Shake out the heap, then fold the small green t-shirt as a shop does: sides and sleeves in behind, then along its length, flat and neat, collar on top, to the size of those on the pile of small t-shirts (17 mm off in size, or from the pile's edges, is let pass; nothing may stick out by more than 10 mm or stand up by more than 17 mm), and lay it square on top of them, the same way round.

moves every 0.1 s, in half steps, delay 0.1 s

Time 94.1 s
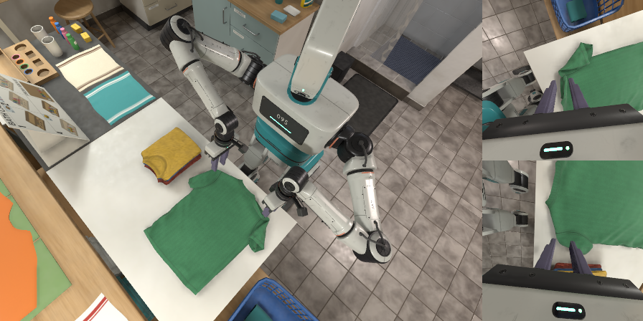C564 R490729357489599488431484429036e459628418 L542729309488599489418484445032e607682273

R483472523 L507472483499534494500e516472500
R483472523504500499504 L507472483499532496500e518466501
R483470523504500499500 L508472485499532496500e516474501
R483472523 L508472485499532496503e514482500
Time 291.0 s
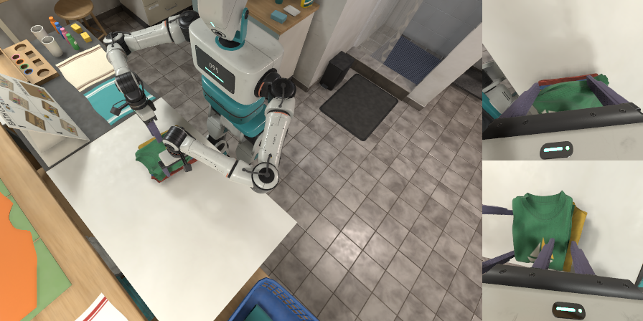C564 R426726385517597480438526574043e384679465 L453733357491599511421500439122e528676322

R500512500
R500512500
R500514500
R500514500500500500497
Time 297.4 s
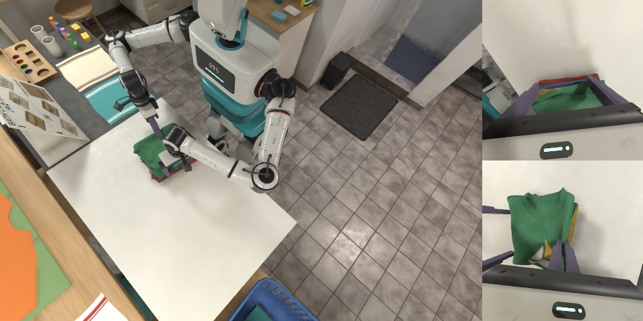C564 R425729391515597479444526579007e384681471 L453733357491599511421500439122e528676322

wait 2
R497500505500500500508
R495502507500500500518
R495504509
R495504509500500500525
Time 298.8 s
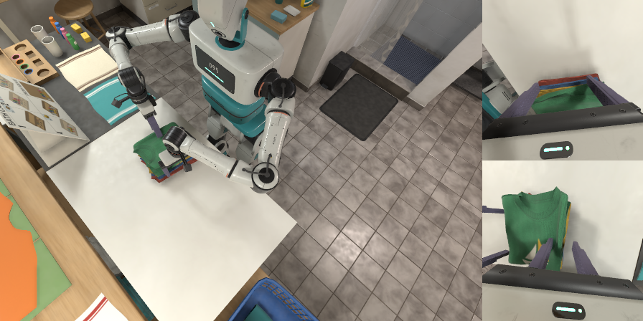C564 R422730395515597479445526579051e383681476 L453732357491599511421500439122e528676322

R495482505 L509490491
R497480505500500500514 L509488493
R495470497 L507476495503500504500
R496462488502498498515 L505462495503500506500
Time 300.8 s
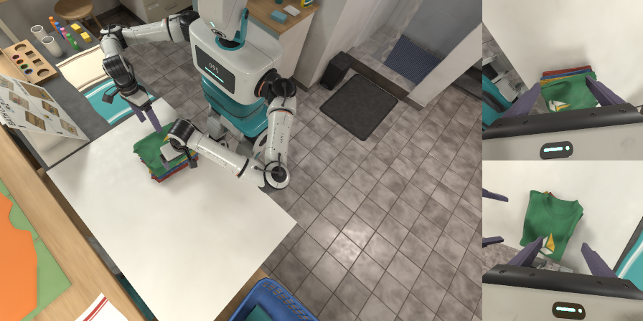C564 R422713391518597484422524558100e383673467 L455715357484597517421497439116e534670321

R504502501497470507500 L495500509498502500496
R504504501497470507500 L495500509498502498500
R504504499497470505500 L495500509
R504504501495470505500 L495500509
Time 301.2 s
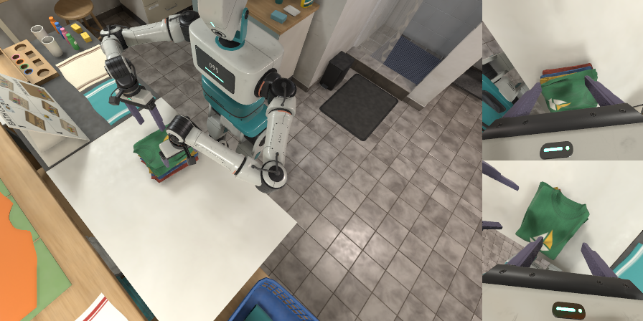C564 R422713391516598485409521537100e383673466 L454715359484598515420497440112e532669321

R504504501495470507500 L495500509500500500496
R504502501497470507500 L495500509
R504502499497468507500 L495500509498500498500
R504506499497470507500 L495502509
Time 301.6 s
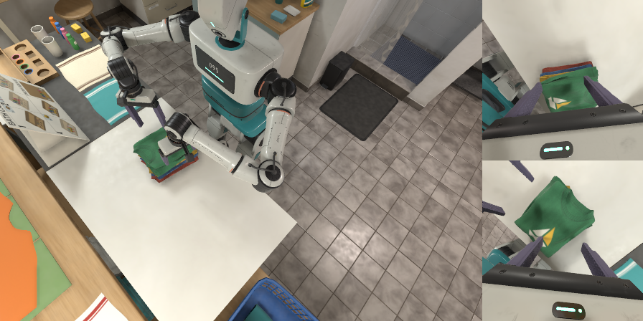C564 R423714392515598485403517514100e383674466 L453715361484598515420497439108e530669321

R506508499497470505500 L495506509500502498497
R506508499497470505500 L495506507
R506508499497472505500e501496496 L495506507
R506508499497470505500 L495506509498500500500
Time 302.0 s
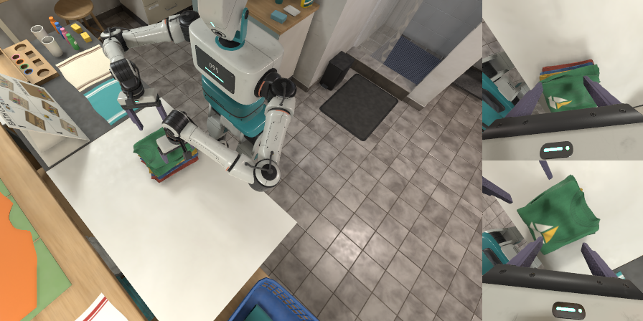C564 R424715391514598486401513490100e384674464 L452716363486598514420497440105e527669322

R506506499497470505500 L495506509498500498497
R506508499497470505500 L495506507
R506508497497470505500 L495504507
R506508497497472505500 L495506509498500500500
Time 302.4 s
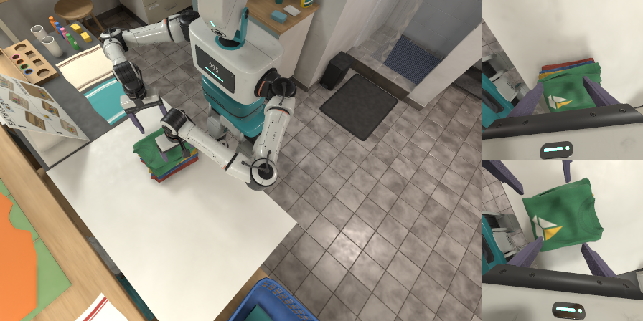C564 R426717391514598487406509468100e384674464 L451717364487598513420497440102e525669322

R504506499497472505500 L495506509
R504506499497470507500 L495506509500500498500
R506508499497472505500 L495506507500500498497
R504516499498484502500 L498514502
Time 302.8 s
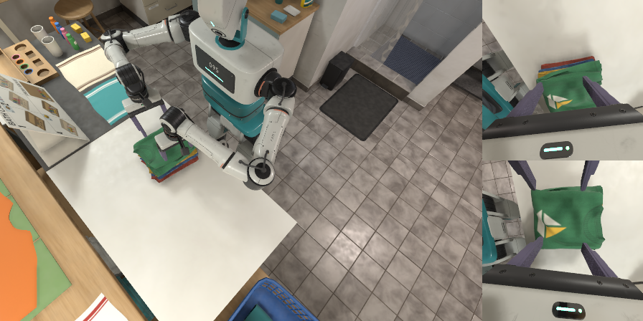C564 R427719391513598488415504447100e384675462 L450719366487598512420497440102e523670323

R500524500 L500524500
R498528500 L500528500
R498528502500500500500 L500528500
R500522502 L500522500
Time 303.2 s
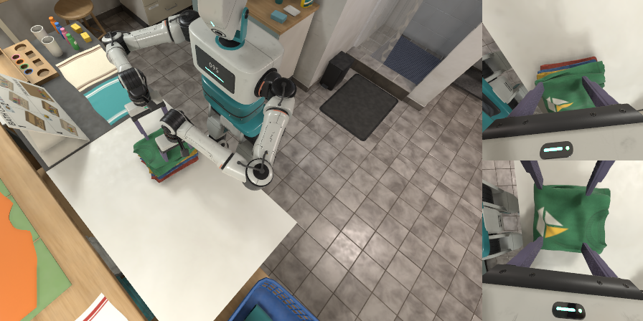C564 R427723391512599488419503441100e385677463 L450723367488598512420497440099e523672323

R500514500 L502514500
R500510500 L502510500
R498510500 L500510500
R498512500 L500512498
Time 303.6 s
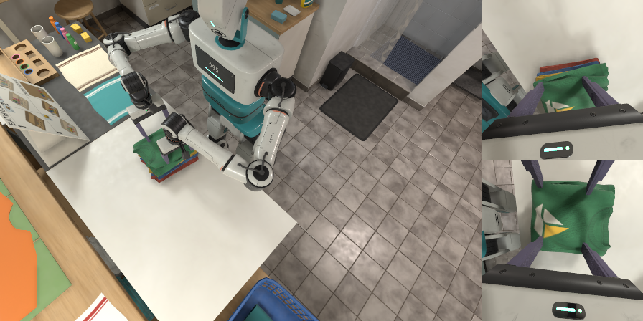C564 R427727391512599488420503441100e385679464 L450727367488598512420497440099e524674323

R500512502500500500504 L500512498500500500504
R500506502
R498502500500500500507 L502502498500500500508
R498500500
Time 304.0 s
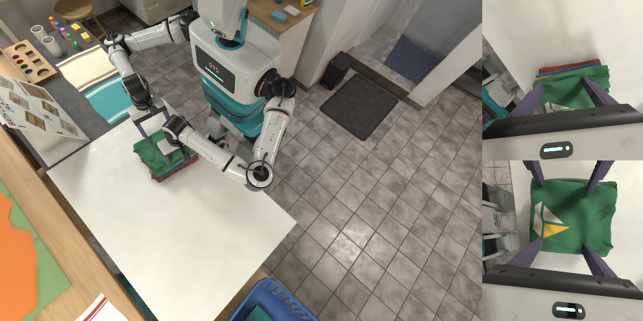C564 R427729391512599488420503441104e385680464 L450729366488598512420497440102e524675323

R498500502500500500504 L502500498500500500503
hold
R498502502500500500504 L502500500500500500504
L502502498
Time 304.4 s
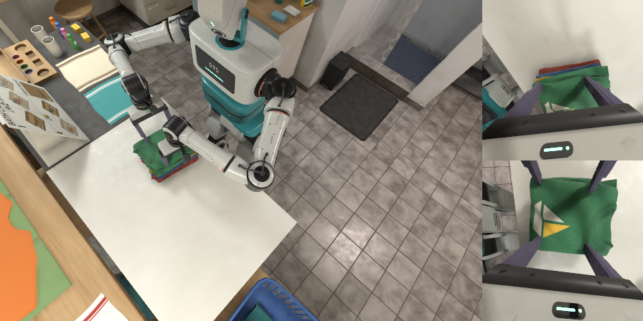C564 R426729392512599488420503441111e385680465 L450729366487598512420497440110e524675323

L502502498
hold
hold
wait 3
L500488498
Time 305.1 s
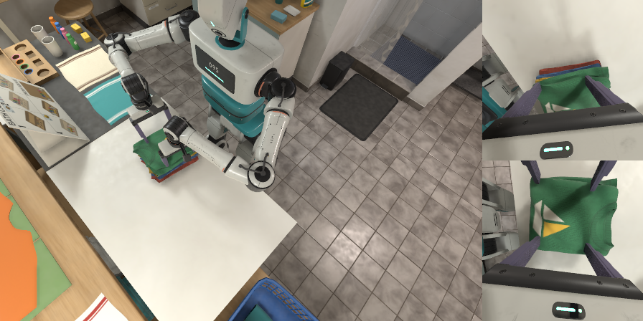C564 R426729392512599488420503441114e385680465 L451729366487598512420497440114e525675323

L498476498
L498472498
L495474497
L480484491
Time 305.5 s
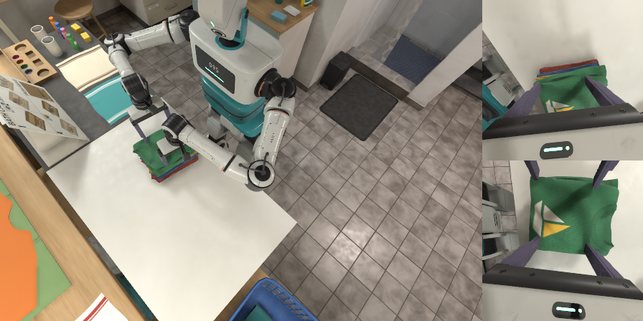C564 R426729392512599488420503441114e385680465 L450725365487598512420497440114e524673323

L465492483
L458496480
L460502480
L476518488
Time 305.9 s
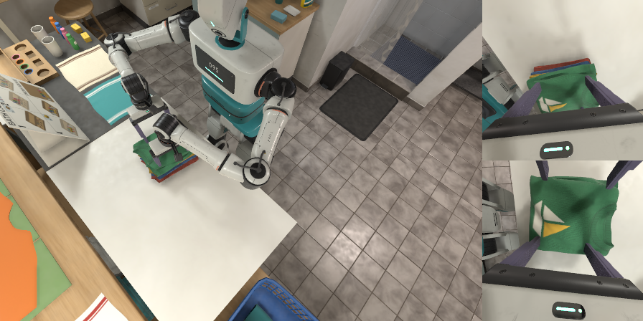C564 R426729392512599488420503441114e385680465 L444723362488598513420498440114e520671324

L491530495
L500528500
L500516500
L500512500
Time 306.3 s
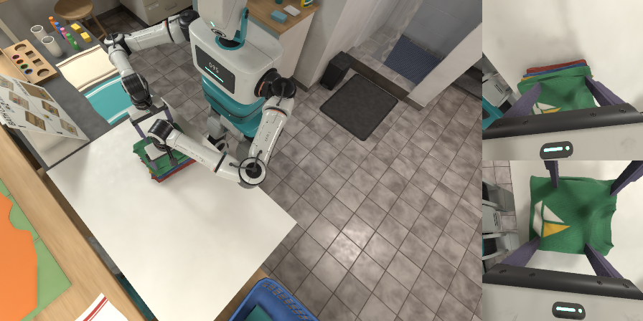C564 R426729392512599488420503441114e385680465 L441727361488598512420498440114e518673325

L500512500
L502508500
L502502498500498500500
L501500496500496500500
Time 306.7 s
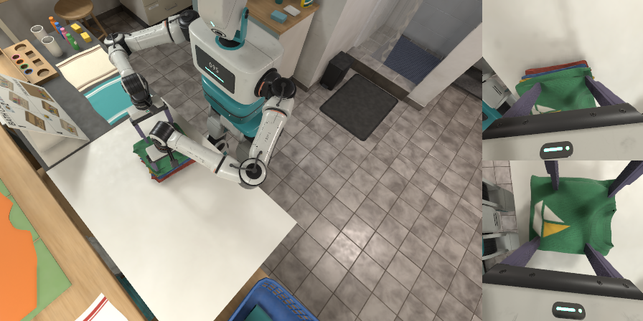C564 R426729392512599488420503441114e385680465 L441730361487598512420497440114e519675325

L503500495500494498500
L503502495
L503502495500496500500
L503500495500496500500
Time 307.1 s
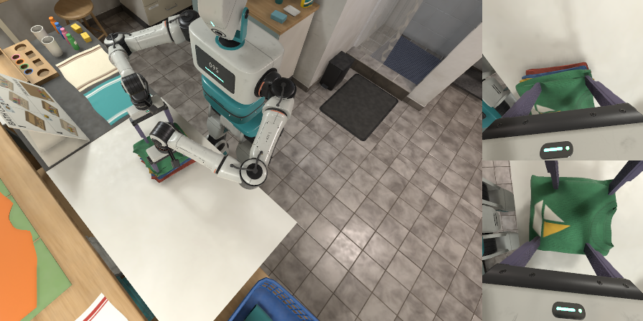C564 R426729392512599488420503441114e385680465 L441730360488599512422498438114e519674325

L502500498500496500500
hold
hold
L502500498
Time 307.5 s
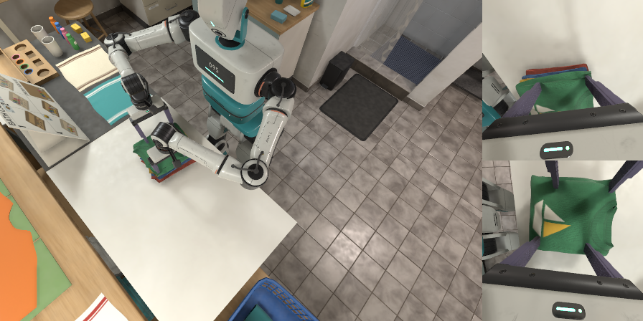C564 R426729392512599488420503441114e385680465 L442730359487598512423498436114e520675325

hold
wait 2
L500502498
R502500498 L502502498
L503502495
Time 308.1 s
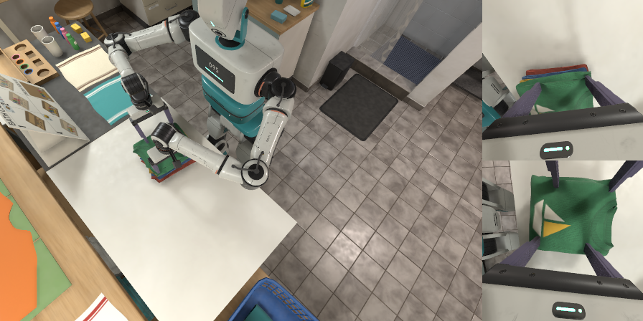C564 R426729392512599488420503441114e385680465 L442730359487598512423498436114e520675325

R502500498
R502500498 L502500498
R502500498
hold
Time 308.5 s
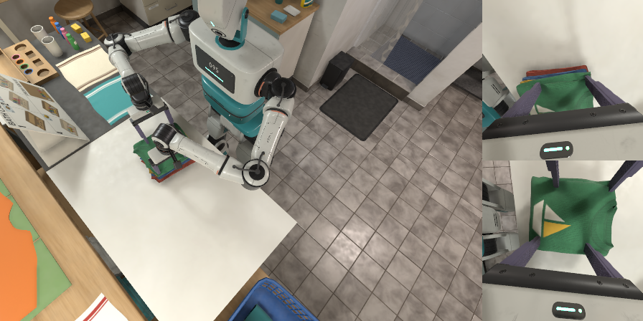C564 R427729391512599488420503441115e385680464 L443730358487598512423498436114e521675324

hold
hold
R500492500 L500492500
R500484500 L500484500
R500480500 L500480500
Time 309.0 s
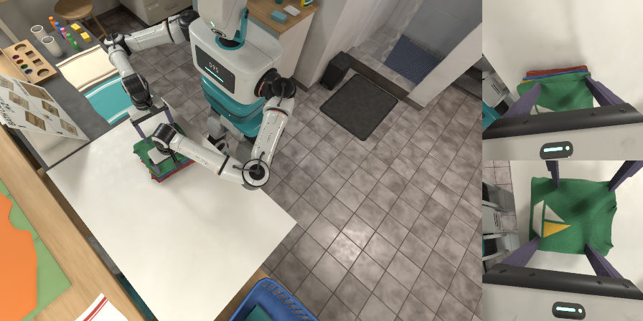C564 R427729391512599488420503441115e385680464 L443729358487598512423498436114e521674324

R500482500 L500480500
R500482500 L500480500
R500480500500500500504 L502478498502500500504
R493474497 L514470498502500502500
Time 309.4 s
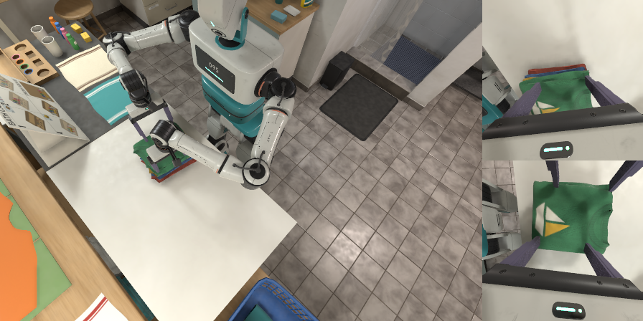C564 R427724391512599488420503441115e384678463 L443725358487598512423498436114e520672324

R489468496500500500509 L526462496503500504509
R489466496 L530458495505500503500
R487466496500500500505 L532458495505500503505
R487468496 L532458495505500503500
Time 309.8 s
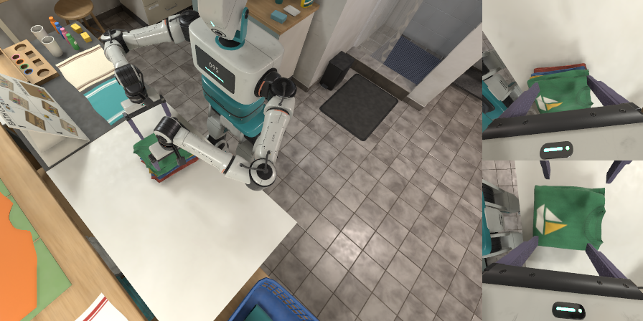C564 R425718390512599488420503441124e384674462 L447717357485598514424498436123e525670322

R487470496 L530462495505500503500
R493482497 L518476497
R498494498
hold
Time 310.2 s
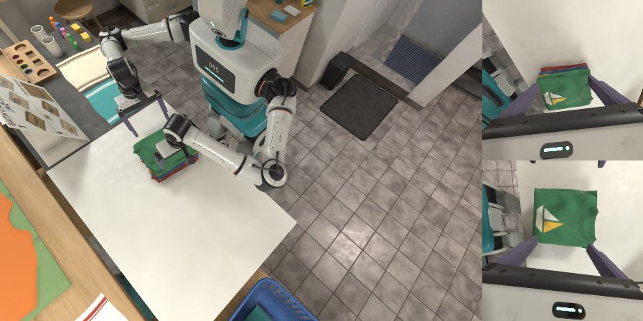C564 R423712390513598488420503441128e384671462 L453709356482597517424497436128e532667321

hold
R499520496498500498493 L481524509498504500493
R499538492498500498486 L460548518496508499486
R497546492497500496500 L451558524495508497500
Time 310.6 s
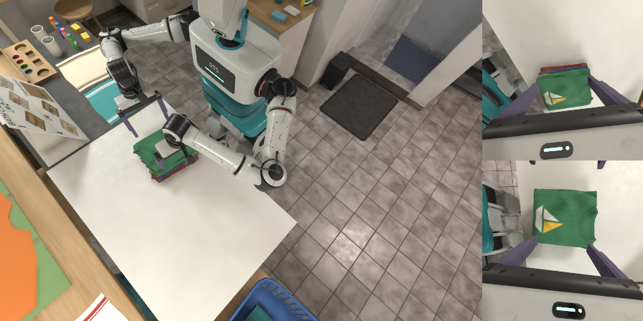C564 R423713389513598487420503441128e384672462 L452711357483597516423497437128e530668321

R496546490495500497500 L455556523496506499500
R499544494 L474550514498504500500
R502538498 L493542505
R502526500 L500528498
